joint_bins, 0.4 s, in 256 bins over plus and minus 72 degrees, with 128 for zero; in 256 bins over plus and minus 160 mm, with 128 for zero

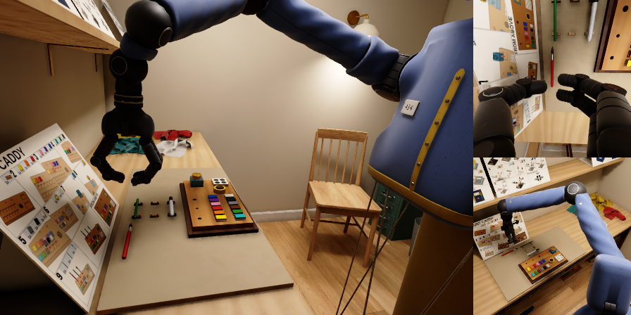R joints 115 8 -127 79 -60 27 -22, 899 11 969, 4 0 -100, -100 -6 -4, 16, tips 0 -20 159, 15 18 160, -15 18 160. Torso joints 658. Base. Camera 740 645 1237, -15 -94 -30, -99 13 8

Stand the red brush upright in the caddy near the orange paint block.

116 127 129 122 128 122 121 26 128 128 128 128 128 128 128 128 128 129 128 128 128
